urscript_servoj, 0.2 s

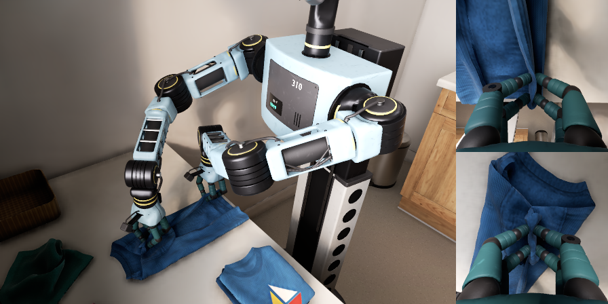R joints 69 14 -92 71 -107 77 -67, 500 -34 30, 0 1 -100, 59 -81 0, 0, tips 19 -9 128, 19 7 129, -19 9 129, -19 -8 128. L joints 75 -11 -111 89 -105 72 25, 276 -128 25, 0 0 -100, 17 -99 0, 0, tips 19 9 128, 19 -7 127, -19 -8 128, -19 8 128. Torso joints 715. Base. Camera 629 626 759, -40 -73 -56, -89 46 3
servoj([1.2101, 0.2459, -1.6018, 1.2477, -1.8709, 1.3460, -1.1638]) # right
rq_move(254) # right
set_thumb([0.019, -0.009, 0.128]) # right
set_index([0.019, 0.007, 0.129]) # right
set_middle([-0.019, 0.009, 0.129]) # right
set_ring([-0.019, -0.008, 0.128]) # right
servoj([1.3099, -0.1956, -1.9359, 1.5492, -1.8311, 1.2647, 0.4332]) # left
rq_move(255) # left
set_thumb([0.019, 0.009, 0.128]) # left
set_index([0.019, -0.007, 0.127]) # left
set_middle([-0.019, -0.008, 0.128]) # left
set_ring([-0.019, 0.008, 0.128]) # left
set_torso([0.715])
set_base([0.000, 0.000, 0.0000])

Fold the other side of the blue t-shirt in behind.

servoj([1.2112, 0.2607, -1.6012, 1.2572, -1.8697, 1.3451, -1.1700]) # right
rq_move(255) # right
set_thumb([0.019, 0.007, 0.120]) # right
set_index([0.019, -0.019, 0.112]) # right
set_middle([-0.019, -0.019, 0.112]) # right
set_ring([-0.019, 0.018, 0.112]) # right
servoj([1.3088, -0.2035, -1.9338, 1.5400, -1.8290, 1.2666, 0.4310]) # left
set_thumb([0.019, -0.008, 0.119]) # left
set_index([0.019, 0.016, 0.113]) # left
set_middle([-0.019, 0.017, 0.113]) # left
set_ring([-0.019, -0.018, 0.112]) # left
set_base([0.000, 0.000, -0.0005])
